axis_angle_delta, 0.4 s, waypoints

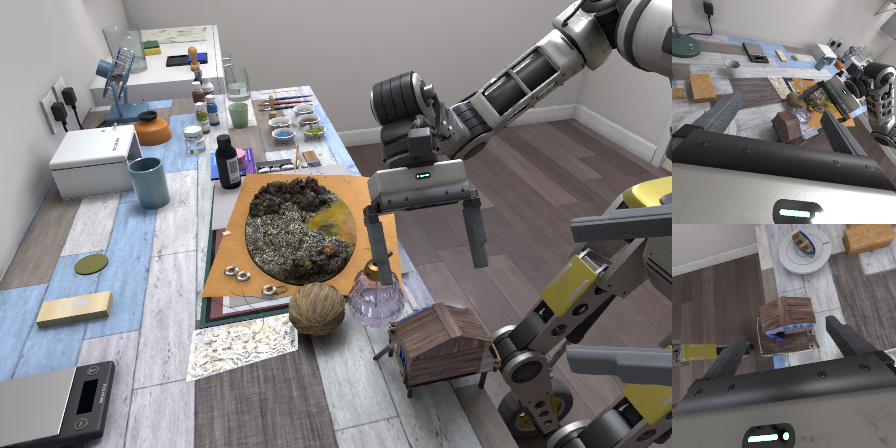R 459 62 162, -1 67 -74, 100 1 0, 110. L 428 249 287, 72 -58 -39, -54 -81 21, 110. Camera 664 459 530, -18 -80 -57, -97 23 -2

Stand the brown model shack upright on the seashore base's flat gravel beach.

right position: 0.4 6.0 -7.2; rotation: 0.02 0.03 -1.00 1.6
left position: 0.0 0.0 0.0
